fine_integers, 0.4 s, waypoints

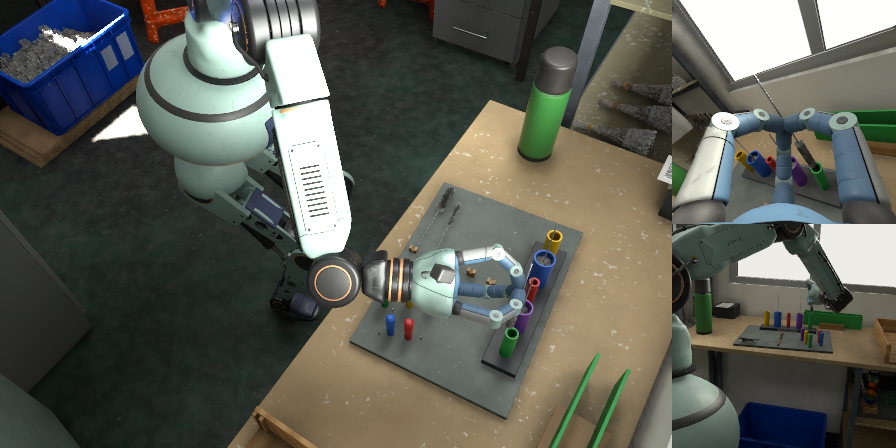R 572 -450 195, 98 17 -4, 7 -59 -80, 0, tips 0 -7 132, 7 4 132, -7 4 133. Base. Camera 498 -890 905, -23 55 -80, 96 28 -8
57234,-44957,19501,-17236,6845,-15206,0,0,-735,13235,728,388,13212,-721,395,13251,0,0,0

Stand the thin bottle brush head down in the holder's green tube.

57383,-45677,19525,-16388,7687,-15093,0,0,-516,13088,463,274,13052,-312,140,12926,33,38,-1
